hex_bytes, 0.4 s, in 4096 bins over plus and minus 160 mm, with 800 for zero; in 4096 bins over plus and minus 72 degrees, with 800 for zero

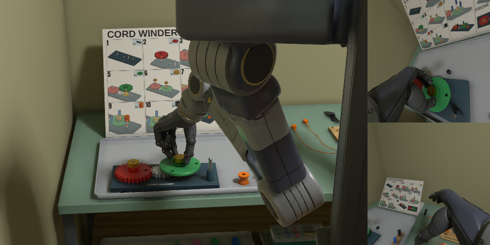R 361 409 1308, -65 72 26, -1 -35 94, 96, tips 15 -12 123, 21 106 124, 4 106 125, -13 107 122, -28 104 102. L -17 631 1266, 1 100 0, 68 -1 -74, 32, tips 15 -24 124, 23 -70 125, 6 -70 126, -10 -40 63, -22 -39 58. Base. Camera 1499, 0 40 92, 100 1 0

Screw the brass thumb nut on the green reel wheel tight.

7F98027FF8008008000008008008008008008008008008008008008008008008008178018027FF802295C047FE7D18008008278008008407F98018078217FE80380F800800800
